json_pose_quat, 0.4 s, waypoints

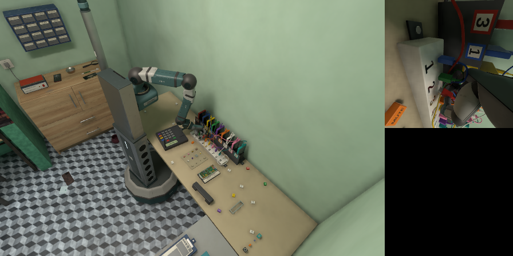R 282 -413 52, -16 -80 -58, 98 -20 0, 2, tips 18 35 106, 19 60 107, 6 45 63. Base. Camera -541 -1028 1249, 51 46 -73, 68 -73 1
{"arm": {"position": [0.282, -0.413, 0.052], "rotation": [0.289, 0.690, 0.562, -0.353], "gripper": 0.002, "thumb": [0.018, 0.035, 0.106], "index": [0.019, 0.060, 0.107], "middle": [0.006, 0.045, 0.063]}, "base": [0.000, 0.000, 0.000]}

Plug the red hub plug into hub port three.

{"arm": {"position": [0.283, -0.409, 0.053], "rotation": [0.302, 0.676, 0.565, -0.364], "gripper": 0.000, "thumb": [0.021, 0.058, 0.090], "index": [0.023, 0.038, 0.092]}}
